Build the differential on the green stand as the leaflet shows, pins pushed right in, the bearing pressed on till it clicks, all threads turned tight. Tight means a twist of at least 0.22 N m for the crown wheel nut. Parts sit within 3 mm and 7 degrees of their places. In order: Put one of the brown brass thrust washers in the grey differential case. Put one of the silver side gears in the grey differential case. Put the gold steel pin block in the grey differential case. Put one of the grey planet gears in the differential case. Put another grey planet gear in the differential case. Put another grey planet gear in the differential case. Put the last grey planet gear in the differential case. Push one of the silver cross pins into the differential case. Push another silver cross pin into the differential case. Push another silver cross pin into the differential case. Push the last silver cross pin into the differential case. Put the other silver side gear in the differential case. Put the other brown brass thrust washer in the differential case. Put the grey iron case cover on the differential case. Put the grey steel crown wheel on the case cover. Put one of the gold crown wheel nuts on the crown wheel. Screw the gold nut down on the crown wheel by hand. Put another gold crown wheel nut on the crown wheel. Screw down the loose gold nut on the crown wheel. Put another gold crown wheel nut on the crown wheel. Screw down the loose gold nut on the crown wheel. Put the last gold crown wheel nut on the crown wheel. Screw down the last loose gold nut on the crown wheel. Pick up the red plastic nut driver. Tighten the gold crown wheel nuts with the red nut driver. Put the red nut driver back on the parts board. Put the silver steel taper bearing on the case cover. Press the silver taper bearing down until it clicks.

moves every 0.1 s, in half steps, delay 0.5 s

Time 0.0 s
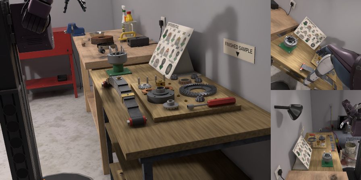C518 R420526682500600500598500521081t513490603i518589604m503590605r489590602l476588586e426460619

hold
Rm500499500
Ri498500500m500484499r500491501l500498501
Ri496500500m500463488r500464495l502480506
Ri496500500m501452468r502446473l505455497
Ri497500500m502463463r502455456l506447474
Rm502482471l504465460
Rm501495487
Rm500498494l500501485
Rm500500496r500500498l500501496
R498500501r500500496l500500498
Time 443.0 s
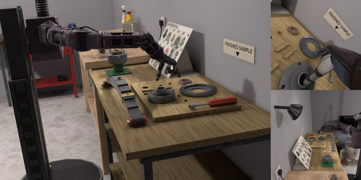C518 R530602595500600500597500522062t513489603i513590604m506537562r492534556l482533550e442552588

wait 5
R497498504
hold
R499498503
hold
hold
R502514499
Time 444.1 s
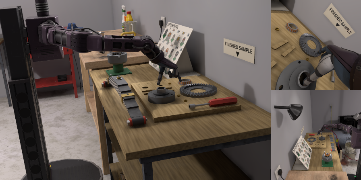C518 R530603594500600500598500521062t513489603i513590604m506537562r492534556l482533550e442552588

R507528497501500502500
R505536497
R503532501
R499530503
R496530502
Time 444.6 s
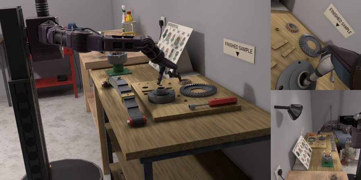C518 R531604594500600500598500521062t513489603i513590604m506537562r492534556l482533550e442552588

R496528500
R494526501
R494522501
R492518502
R494510501
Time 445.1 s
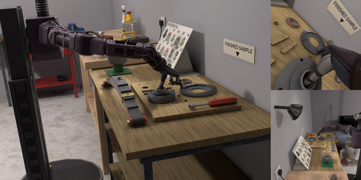C518 R532613593499600500598500521062t513489603i513590604m506537562r492534556l482533550e444556591

hold
hold
hold
Rt500508501i499491501
Rt500512497i500488497
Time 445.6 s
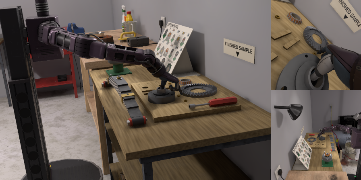C518 R531619593499600500598500521062t513489603i513590604m506537562r492534556l482533550e444559591

Rt500511496i500484490
Rt500511489i500488487
Rt500511493i500494497
Rt500520495i501485498m500500498r500500498l500500498
Rt500503495i500500497m500500501r500500499l500500499
Rt500510498i501489495m500500499r500500499
Rt501521494i503482491m500500498r500500498l500501498
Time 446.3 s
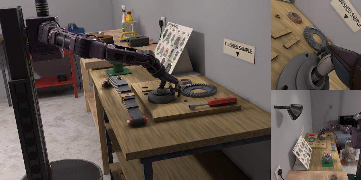C518 R531619593500600500598500521041t513501601i513573599m506537562r492534556l482533550e444559591

Rt502526494i504478491
R499500503t503530490i505476488m500500497r500500497l501500498
R499504503t504531489i505475488m500500497l501500498
R499506503t504532482i506473482r500500498
Rm500500497r500500498l500500498e502496504
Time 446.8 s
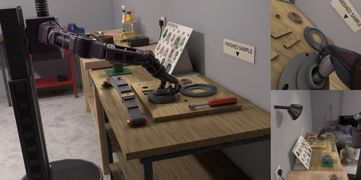C518 R530619593500600500598500521026t513512593i513564592m506537562r492533555l482533549e444559591

Rt503531483r500500498l500500498
hold
R500498504t503529486i506472484m500500498r500501498l500501498
R499490503
R499482503
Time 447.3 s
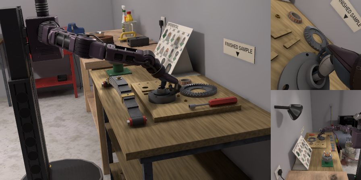C518 R530619593500600500598500521023t514515592i514564591m506537557r492533551l482534546e444558591

R499474503i506472484m500501498r500501499l500501499
R497464504
R497458504
R497462504
R497462504t501530484r499501499
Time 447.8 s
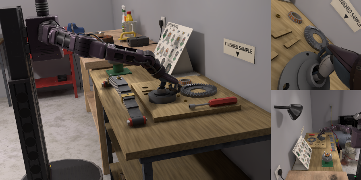C518 R531619593500600500598500522023t514516592i513564591m506537554r492534548l482534543e444558591

hold
R495482503
R495488503497500504500
hold
hold
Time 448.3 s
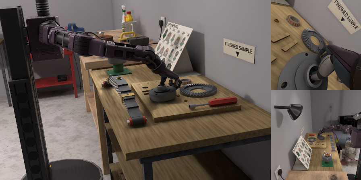C518 R531614593501600501598499521023t515516593i513564591m506538552r492535548l482535543e443556589

R495488504500500504500
hold
hold
hold
hold
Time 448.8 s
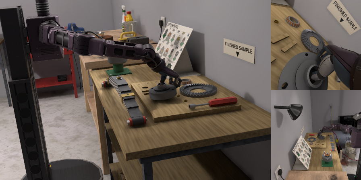C518 R531612593501600500598499521023t515516593i513565591m506538552r491536547l482535542e443555589

R493486503
R491486504
hold
R493486503
hold
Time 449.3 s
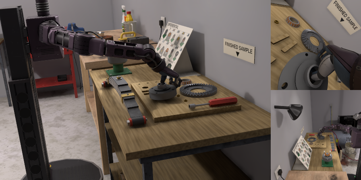C518 R531613593500600500598500521023t515516593i513565591m506538552r491536547l482535542e443555589

hold
hold
hold
hold
R495470504498500505500
R495454504
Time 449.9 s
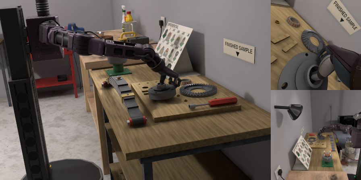C518 R531612593500600500598500521023t515516593i513565591m506538552r491536547l482535542e442555589

R493440508
R488436512499500503500
R485422520
R483408528
R479400535t501529483i506471484r500501500
R476400538
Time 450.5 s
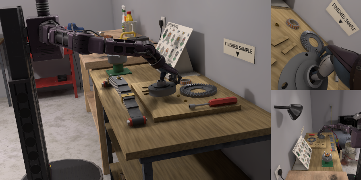C518 R531608593499600500598501521023t514516593i513565591m506538552r491536547l482535542e442553589

R471410550
R466424563498500505500e489476496
R459448575e489482496
R456466583e492488497
R452482585501498506500e495494498
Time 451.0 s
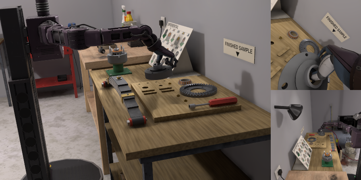C518 R527587600500600500598500521023t514516593i513565591m506538552r491536547l482535542e438547585

R451486588501498506500e500498500
R451492588e504496503
R451492588498500505500e510496506
R453490587e517492512
R453488587499500507500e520488515
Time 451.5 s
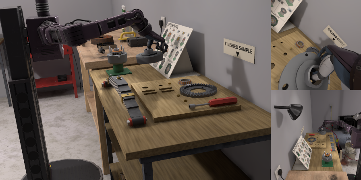C518 R517577618499600500598501522023t514516593i514565591m506538552r491536547l482535542e435543584

R453490587e524488517
R451488588e529484524
R451490588e533472531
R453490587498498505500e532458534
R453488587e532442543
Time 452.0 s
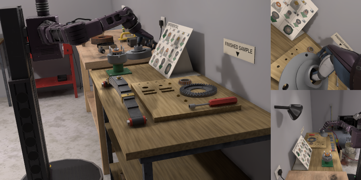C518 R506577640497600499598503522023t513516593i514565591m506538552r491536547l482535542e438542586

R453488587501500506500e531434550
R452490585501500506500e529428559
R452490585e527426569
R452490585498500505500e527436576
R452490585e523438584
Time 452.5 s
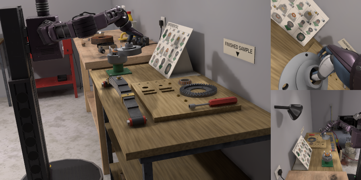C518 R494577662496600499597504523023t513516593i514565591m506538552r491536547l482535542e447534594

R452490585e520446588
R453488587500500504500e517456592
R451488588e510454595
R452490585e504458596
R453490582500500504500e502470592
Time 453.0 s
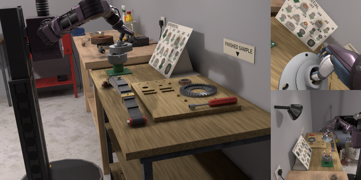C518 R484577682494600499597506523023t514516593i514565591m506538552r491536547l482535542e453520608

R456490579e494474589
R462490565500498504500e484470577
R473490546500498504500e484478554
R484490523
R494490505500500504500
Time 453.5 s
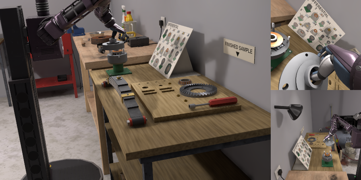C518 R472577704493600499597507523023t514516593i514565591m506538552r491536547l482535542e457508633

hold
hold
hold
R496490502
hold
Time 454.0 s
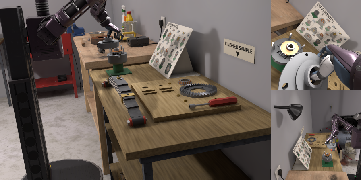C518 R465577716492600499597508523023t514516593i514565591m506538552r491536547l482535542e455502650

R500492500
hold
hold
hold
Rt502529482
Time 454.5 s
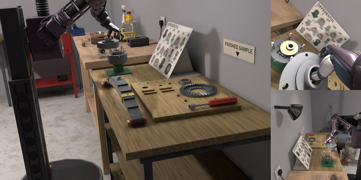C518 R466577716492600499597508523023t514516593i514565591m506538552r491536547l482535542e455503650

hold
hold
R500490518
R507492537
R510492553499502503500
R513492560
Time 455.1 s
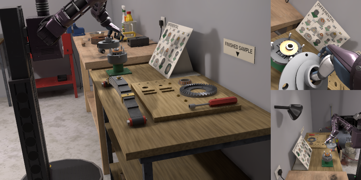C518 R466577716492600499597508523023t514516593i514565591m506538552r491536547l482535542e455503649

R515490564499502503500
R515492564
R514492562499502503500
R513492560
R511494550
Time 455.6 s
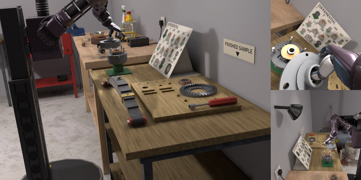C518 R468577724492600498597508523022t514517593i514566591m506538552r491536547l482535542e456505658

R507500537e508532530
R502504519501502502500e514534515
R500508504e513528505
hold
R496494497
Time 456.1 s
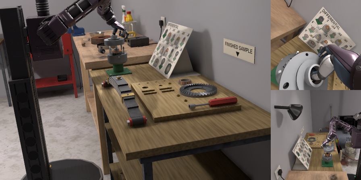C518 R473578740492600498597509521022t514517593i514566592m506538552r491536547l482535542e455510672

hold
R497490499
hold
hold
hold
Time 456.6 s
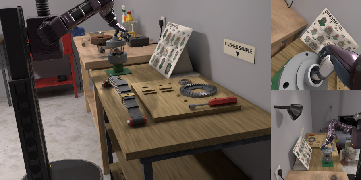C518 R474581744492600498598508520022t514517593i513566592m506538552r491536547l482535542e457515674

hold
hold
hold
R496490497
hold
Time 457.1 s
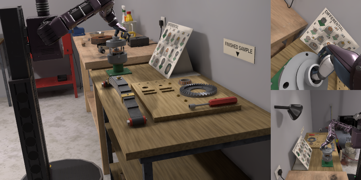C518 R474581744492600498598508521022t514517593i513566592m506538552r491536547l482535542e458515674

R496490497
hold
hold
R496494497499498503500
R495498498e509514496
R495502498501498502500
R497502499
R497502499
R496502500499500503500e507516501
R496498500
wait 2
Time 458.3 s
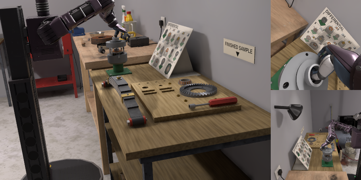C518 R474583743493600499597507522022t514517593i513566591m506538552r491536547l482535542e459518673

hold
R497496499
R497504499
R497508499
R497508499
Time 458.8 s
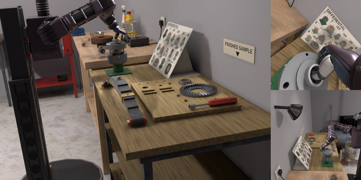C518 R474585744493600499597507522022t514517593i513566592m506538552r491536547l482535542e460520673

R495508498
R495510498e507520501
R497506499
R497512499500500500500t502524488i504475490
R497506499t500508497i501490498
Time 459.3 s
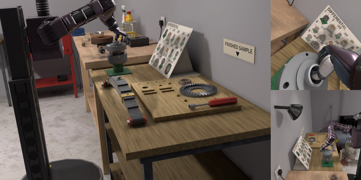C518 R474588744493600499597507522022t514517593i513566592m506538552r491536547l482535542e461522674

Rt500499500i500501500
Rt500497501i500502500
Ri500502500
hold
Rt499497501i500499500
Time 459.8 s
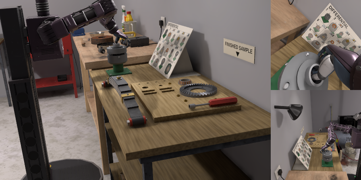C518 R474591744494600499597506522022t514518592i513566592m506538552r491536547l482535542e462525674

R497502499i500499500
R497500499t499493500i500501500m500499502r500500501l500500501
R495498498t498492499m500499506r500498503l500499503
Rt499491499i500503501m500498506r500497504l501497503
R493496499m500499506r500499504l500499503
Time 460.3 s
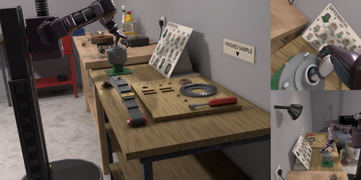C518 R474591744493600499597507522026t514515592i513568592m506538552r491536547l482535542e462525674

R490494498t498491501i500503502m500500505r500500502
R488492497t499491501r500500502l500500502
R487494495t500488502i500503503
R488492497t500487502r500500502
R488488497t498485502i500502503r500500502l500500501
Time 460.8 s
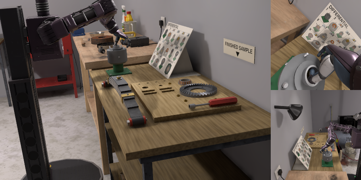C518 R474591744493600499597507522031t513509592i513570593m506536558r491534551l482533546e462525674

R488486497t497486501l500500501e494484501
R493486499r500500502l501500501e492480502
R496492500l501500501e495488503
Rt498496499l501500501e498496501
Rt499498499l500500501
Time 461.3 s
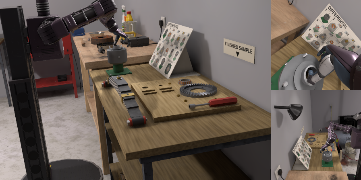C518 R473589743493600499597507522039t514504596i513574596m506537562r491534553l482533547e461524673

Rt499499499l500500501
R495498498t499500499
R497484499t499501499
R497470499t500500499e490474498
R497460499t500503500e486466498
R495458498t501504501e480460496
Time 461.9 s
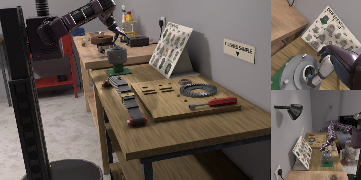C518 R473586743493600499597507522045t512499597i513574597m506537562r492534555l482533549e460521673

R486462485501500497500e478452486
R474466468502500495500e475442476
R463468451501500493500t500501500e478444464
R457472443501498493500e479452457
R461478452501498493500e476456465
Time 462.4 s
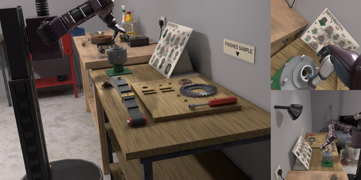C518 R472580743493600499597507522042t512501596i513574597m506537562r492534555l482533550e458515672

R473484466e473460480
R486490485499500498500
R494496496
R498500501
hold
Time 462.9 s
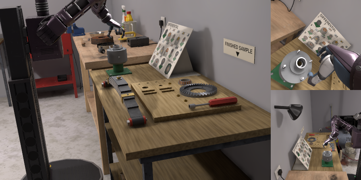C518 R465572733499600500597501523039t512504597i513574597m506537562r492534555l482533550e452501664

hold
hold
hold
hold
hold
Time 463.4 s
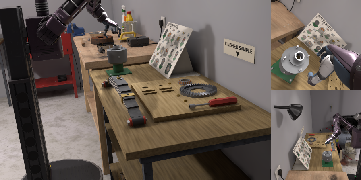C518 R462571729500600500597500523039t512504597i513574597m506537562r492534555l482533550e449498663

hold
R501500502
R502500504
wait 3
B499498502
B496492510
B492483521
B488474533
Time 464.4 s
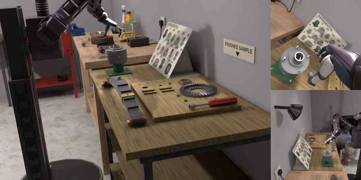C518 R463571730500600500597500523039t512504597i513574597m506537562r492534555l482533550e450498663

B485465543
R497498495 B482457553
B479449562
B478444569
B476439575
B475436579
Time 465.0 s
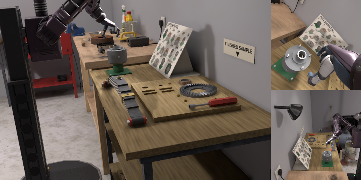C518 R459571729500600500596500528039t512504597i513574597m506537562r492534555l482533550e449498661

B474433582
B474433583
B474433582
B474435580
B475438576
